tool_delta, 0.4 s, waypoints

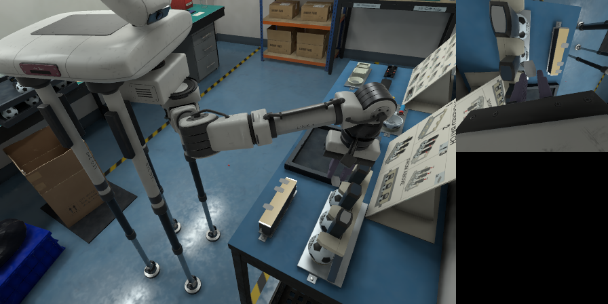R 226 544 497, -14 99 9, -95 -16 27, 21. Base. Camera 1631, -7 66 75, 99 10 0

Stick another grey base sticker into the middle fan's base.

R517447484497500532499 B500500500
